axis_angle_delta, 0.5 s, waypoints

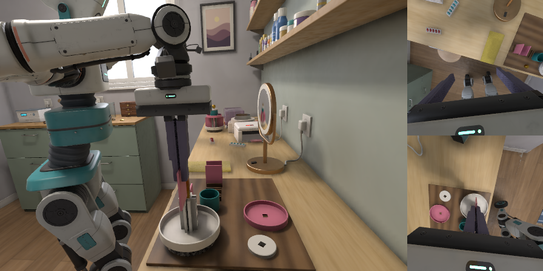R 301 -545 187, 0 0 -100, -91 42 0, 3. L 440 -12 291, 0 0 -100, 0 -100 0, 128. Base. Camera 228 -921 361, 30 92 -25, 94 -33 -5

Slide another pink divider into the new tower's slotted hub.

right position: 0.0 0.0 -2.7; rotation: 0.97 0.22 0.14 0.5; gripper: 0.3
left position: 0.0 0.0 0.0
base: 0.0 0.0 0.0
